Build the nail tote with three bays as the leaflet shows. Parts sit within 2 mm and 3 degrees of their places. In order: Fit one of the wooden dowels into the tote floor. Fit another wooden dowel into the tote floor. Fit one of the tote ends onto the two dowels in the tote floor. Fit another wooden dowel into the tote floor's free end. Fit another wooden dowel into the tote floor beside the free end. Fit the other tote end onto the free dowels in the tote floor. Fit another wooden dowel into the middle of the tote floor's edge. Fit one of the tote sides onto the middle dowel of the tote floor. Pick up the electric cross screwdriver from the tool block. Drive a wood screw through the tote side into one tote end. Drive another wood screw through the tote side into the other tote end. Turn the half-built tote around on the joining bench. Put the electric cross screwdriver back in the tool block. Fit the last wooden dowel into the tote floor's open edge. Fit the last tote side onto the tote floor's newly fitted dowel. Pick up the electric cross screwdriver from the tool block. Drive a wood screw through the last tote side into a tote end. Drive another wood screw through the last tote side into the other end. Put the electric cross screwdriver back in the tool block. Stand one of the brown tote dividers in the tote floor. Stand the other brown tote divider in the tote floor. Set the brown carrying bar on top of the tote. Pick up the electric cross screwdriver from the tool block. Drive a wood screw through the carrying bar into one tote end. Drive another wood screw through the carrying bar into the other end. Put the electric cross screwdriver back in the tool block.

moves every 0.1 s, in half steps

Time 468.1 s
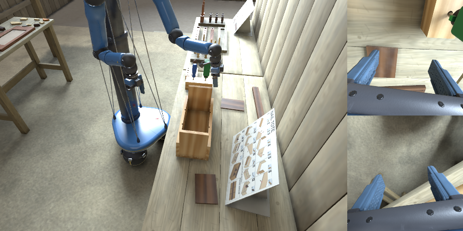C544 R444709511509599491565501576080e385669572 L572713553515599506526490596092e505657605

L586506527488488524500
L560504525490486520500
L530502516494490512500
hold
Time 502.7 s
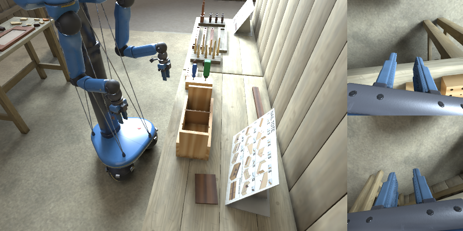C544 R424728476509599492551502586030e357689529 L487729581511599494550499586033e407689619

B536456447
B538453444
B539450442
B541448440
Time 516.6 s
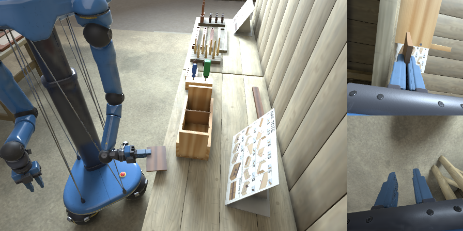C544 R346728378504599489587502550030e312689456 L467737434599500510500400500007e415692493

B450484571
B451484570
B454485567
B459486560
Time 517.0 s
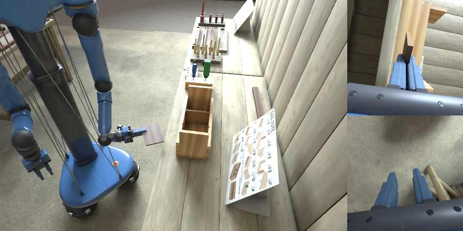C544 R350728393507599490574502567030e301689461 L456737473595500531500400500007e393692520

B465489550
B474492538
L502502498 B484496524
B494498510
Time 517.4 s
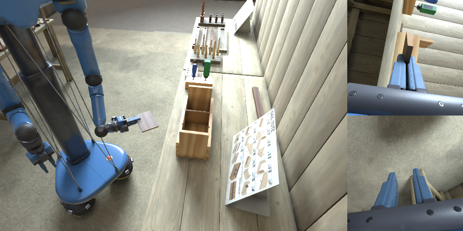C544 R350728401508599491565502576030e294689463 L446737494591500542500400500007e378692532

hold
hold
hold
hold
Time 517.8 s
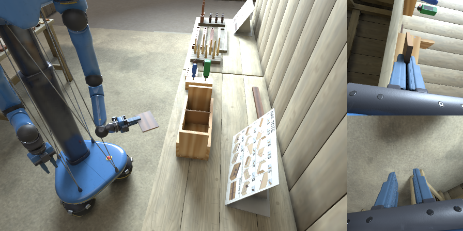C544 R352729400508599491565502576030e294689463 L447738493590500543500400500007e378692532

hold
L518478486486488502500 B500500500
L542456467470478504500
L561436455458470505500
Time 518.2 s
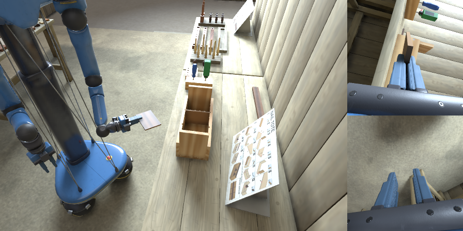C544 R351728401508599491565502576030e294689463 L451733490586507550501401511007e379692528

L569426457452468507500
L573420463448470507500
L575420467448474507500
L580420471450478507500
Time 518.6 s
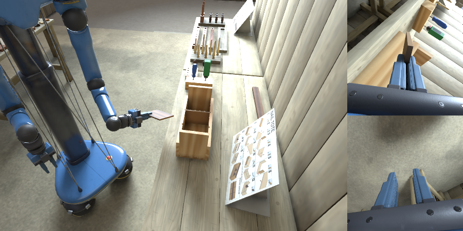C544 R351728400508599491565502576030e294689463 L467716482572534561501412548007e386691516

L582418471450482507500
L584420471450488507500
L586422469452492509500
L588424467452496511500
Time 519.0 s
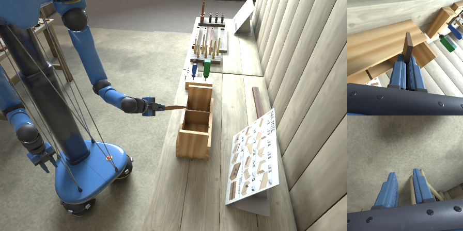C544 R351728400508599491565502576030e294689463 L486699475563560550499436577007e399686504

L589428463454502515500
L595438459456504521500
L597452457456506529500
L587476457459506541500
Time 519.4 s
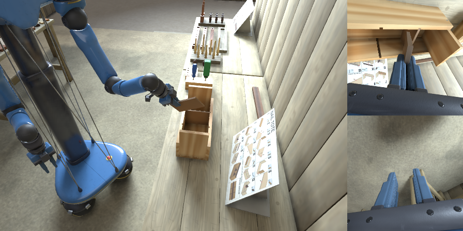C544 R351728400508599491565502576030e294689463 L507686466551582525509467594007e421675495

L569498461463506553500
L542514471469502556500
L516524482475498552500
L500536492485498534500
